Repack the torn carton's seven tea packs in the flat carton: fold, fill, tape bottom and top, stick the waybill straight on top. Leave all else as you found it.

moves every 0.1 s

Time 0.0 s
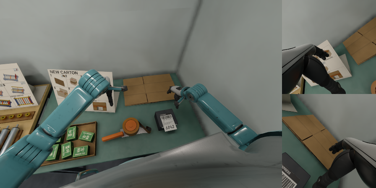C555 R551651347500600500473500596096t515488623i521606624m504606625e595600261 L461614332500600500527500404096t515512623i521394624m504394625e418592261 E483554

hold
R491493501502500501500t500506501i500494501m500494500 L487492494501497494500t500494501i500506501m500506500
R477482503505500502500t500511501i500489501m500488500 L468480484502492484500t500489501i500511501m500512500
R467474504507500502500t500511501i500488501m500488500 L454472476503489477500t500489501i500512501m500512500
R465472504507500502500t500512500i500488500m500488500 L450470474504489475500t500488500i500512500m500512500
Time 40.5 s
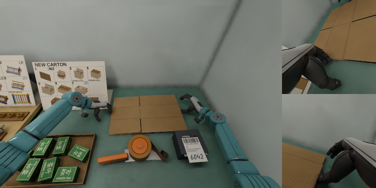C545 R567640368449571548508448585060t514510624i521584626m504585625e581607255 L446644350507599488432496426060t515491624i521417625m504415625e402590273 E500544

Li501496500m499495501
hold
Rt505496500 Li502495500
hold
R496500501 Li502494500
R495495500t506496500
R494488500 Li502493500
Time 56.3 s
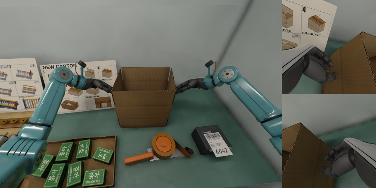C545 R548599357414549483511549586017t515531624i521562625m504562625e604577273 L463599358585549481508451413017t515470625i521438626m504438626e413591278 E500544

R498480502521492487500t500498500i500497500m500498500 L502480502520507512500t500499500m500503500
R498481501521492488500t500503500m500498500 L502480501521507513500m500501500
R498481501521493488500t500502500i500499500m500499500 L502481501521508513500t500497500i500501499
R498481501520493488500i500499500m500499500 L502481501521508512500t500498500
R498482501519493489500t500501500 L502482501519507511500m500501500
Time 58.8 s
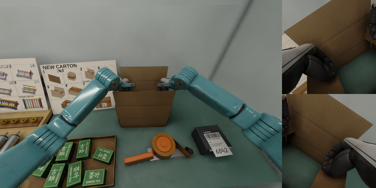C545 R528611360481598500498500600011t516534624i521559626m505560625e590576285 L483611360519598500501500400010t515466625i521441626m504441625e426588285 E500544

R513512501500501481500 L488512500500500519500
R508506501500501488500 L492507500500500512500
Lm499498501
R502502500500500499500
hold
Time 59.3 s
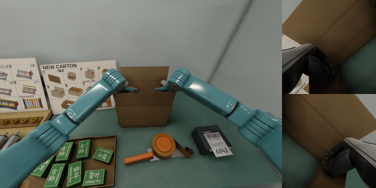C545 R532614360499600500499500600011t516534624i521559626m504561626e587575287 L479614360501600499501499400011t515466625i521441626m504440626e428586287 E500544

Rm500501500 Lm499498500
L500501501m500499500
R501501500500500502500 L501500501501499498500
R499499500500500504500 L502498500501499496500m500499500
R496496500500500509500m499500500 L505495500501500491500
R492492500500500514500 L508492500501500487500
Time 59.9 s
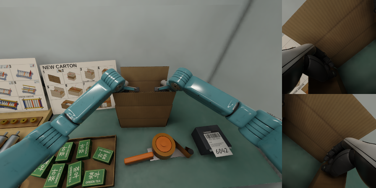C545 R531614360493600500499500600011t516534624i521559626m504561626e588575286 L481613360507600500501500400011t515466625i521441626m504440625e427587286 E500544

R489487499500500517500 L510488501501500483500
R488483499500500519500 L512483501501500481500
R489475500500500519500m500499500e508498497 L511475500501500481500m500501500e495500498
R492466500499500517500 L509466500500500483500
R499458500500500515500 L501458501500500485500
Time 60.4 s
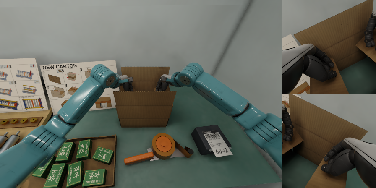C545 R524604360465594500499500600011t516534624i521559626m503560626e592575284 L487604360535594501501500400011t515466625i521441626m504440626e425588285 E500544

R505453500500500513500m501499500 L495453500501500487500
R506448501500500504500 L494449500500500496500
R503449500500500496500 L497449500500500504500
R501467500500500495500 L499467500500500505500
hold
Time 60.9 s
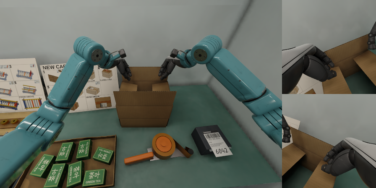C545 R526579360457590500499499600011t516534624i521559626m504559626e593566288 L486578360543590501501501400011t515466625i521441626m504440626e425579292 E500544

R499499500 L500500500
hold
R499498499t500503500i500495499m500497499 L500497501t500502500i500498500m500499500
R496485493502496500500t500505500i500493499m500494499 L502485504501501501500t500506500i500494500m500494500
R492473486505492500500m500495500 L504474508502501501500
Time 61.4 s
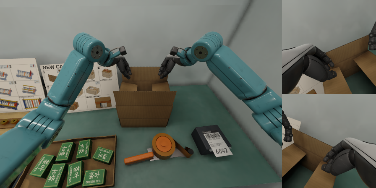C545 R525576359458591500497499600005t516536624i521556625m504557625e593565288 L486576360542591501501501400014t515468625i521439626m504439625e426577293 E500544

R486479476509486500500t500505500i500495500m500496500 L506479513503501501500m500496500
R480491468512481500500t499504500m500496500e513505491 L508492517504501502500e503486508
R478499465514479500500t499504500 L510500520505500502500e499487506
R478500464514478500500t500504499i499497499 L509501521506500501500e502490505
R478499463514478501500t501513495i499491496m500496498 L509501520506501501500
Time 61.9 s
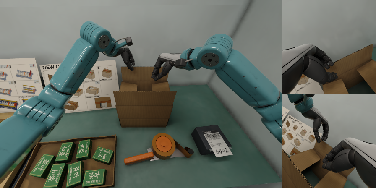C545 R516570345458590506469480593000t515541625i522552626m504551625e598567284 L490570369540592506500507400022t515472625i521435626m504435626e428569297 E500544

R478500464513479501500t503521491i498485494m500493497 L509501519506501501500
R479502467512480500500t502514494i499489496m500496498 L509503518505501502500
R479505471511482500500t501505498i499495498m500499499 L508506517505500501500
R482513480507488500500t501501499i500498499m500501500 L505512512504500501500
R485521490503493501500t501501499 L503519505
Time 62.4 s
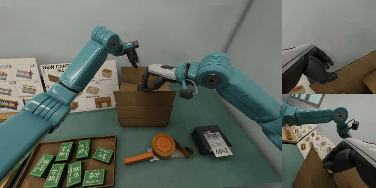C545 R504571328455589511439461569000t514542624i521550625m504549624e600573280 L494572378538591514498516401022t515472625i521435626m504435626e433567298 E500544

R487524498501497501500i500498499 L501522501
R490523503 L500522497
R494516510 L500514490
R497508516 L500507485
R499504519 L500503481
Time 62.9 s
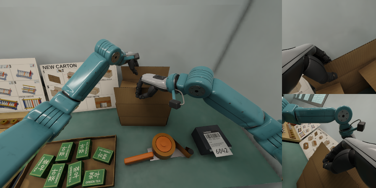C545 R499581330454588510437459566000t514541623i521551625m504549624e596578280 L495581376538591516498518402023t515472625i522434626m504434626e431574295 E500544

R500504521 L500504479
R501505521m500501501 L500507479i499502499
R501507521 L500508479i499504498m500505498
R503509520 L499509480498501499500m500506498
R504512519 L497510482497501498500i500505499m500508498
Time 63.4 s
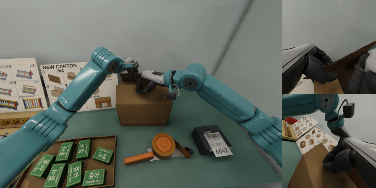C545 R499584340454588510437459566000t515541624i521551625m504547623e593577282 L494584366538591516498518402027t515472625i521432625m504429627e427580291 E500544

R507516516 L493512485497501496500i500505499m501509497
R510519512 L489514486497501495500m501511496
R513520509 L485515488497501494500m500512496e480512485
R514519507 L484517490497501494500t500502500i500498501m500510496
R514517505 L483518492498501494500i500496501m499509497
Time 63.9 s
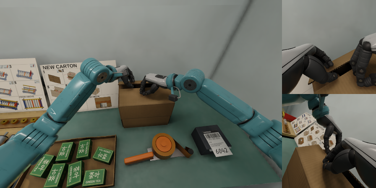C545 R504592346454588511437459566000t515541623i521551625m504549624e595579280 L489590359547587512497515401023t515472625i521437625m505433625e419587285 E500544

R513515504 L483518493498501493500
R512511503 L484517494497500494500
R511508501 L487516496497500495500m500503499
R507506500t501512496i499492497m500496498 L492510498m500501500
R503504500t503521491i498485494m501493496 L496506500498500499500m500499501
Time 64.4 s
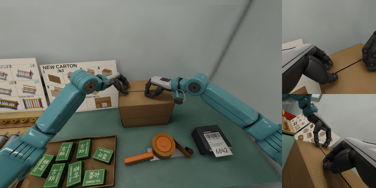C545 R509596346454588511437459566000t514542623i521551625m504551625e598580277 L482596356555583510498513401023t515474625i521433625m504438623e412591277 E500544

Rt504525489i498482492m501491496 Lm499498501
Rm501492496 Lm499497502
Ri500482491 L499503500t500502499i500498500m499494502
Rt505523489i499482491 L501502499499498500500t500508499i500492500m499488502
L502501498498495500500t500511499i500491500m499483502
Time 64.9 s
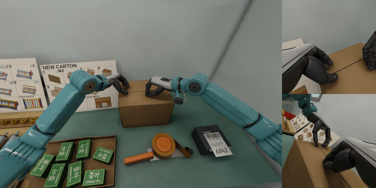C545 R509596347454588511437459566000t514545623i521550625m505550625e598580277 L482596356556583509498512401025t515474624i521432625m504437624e412592277 E500544

L503501497498494499500t500508500m499483502
Rt504519491i498485493m499493496 L504501497498495499500t500503500m500486501
Rt502511495i499491496m499496498 L504503498498496500500m500490501
R502501500t501503498i500496498m499499499 L503505498498497500500
R513491501t501498500i501500500m499500500 L502506499
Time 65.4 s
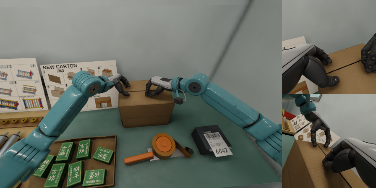C545 R509596347454588511437459566000t513545623i522550625m504551625e598580277 L484596354555582512507510401047t515483624i521424625m504418625e414593277 E500544

R524479502 Lm500499502
R529471503500500500500i500499500 Lt500496501i500502500m500499501
R527473503 Lt500491499i500506499m500503500
R517483502m501500500 Lt500486498i500509498m500505499
Lt500488498i500507499m500506499
